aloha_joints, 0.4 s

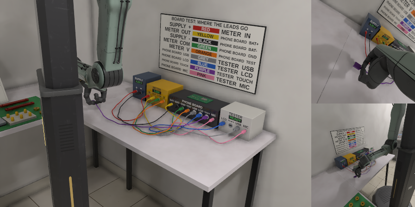R joints -105 5 84 -37 -90 98, 88 446 38, -1 5 -100, 99 16 0, 0, tips 22 44 129, 25 62 130, 8 52 81, -13 49 73. Torso joints 801. Base. Camera -195 -1003 643, 36 85 -38, 93 -38 3
[-1.837, 0.081, 1.466, -0.644, -1.576, 1.703, 0.00, 0.022, 0.044, 0.129, 0.025, 0.062, 0.130, 0.008, 0.052, 0.081, -0.013, 0.049, 0.073, 0.801, 0.000, 0.000, 0.000]

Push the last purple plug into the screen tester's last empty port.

[-1.717, -0.056, 1.733, -0.650, -1.747, 1.759, 0.00, 0.023, 0.050, 0.126, 0.026, 0.056, 0.127, 0.008, 0.054, 0.077, -0.013, 0.051, 0.068, 0.801, 0.000, 0.000, 0.000]
